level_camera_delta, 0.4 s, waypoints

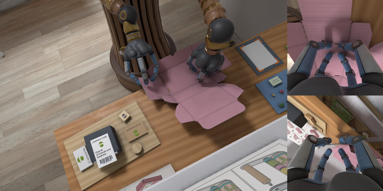R -45 730 337, 22 55 -80, 97 -3 24, 40, tips 0 -30 179, 31 0 179, 0 30 179, -30 0 179. L 222 780 399, 0 100 0, 95 0 -32, 36, tips 0 28 179, 28 -1 179, 0 -28 179, -27 0 179. Base. Camera 1601, -7 94 34, 100 7 0

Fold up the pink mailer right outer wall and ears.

R544469519488456551499t500500500i497500499m500500500r500500500 L500505501500500499502t500500500i500500500m501499501r501500500 B500500500
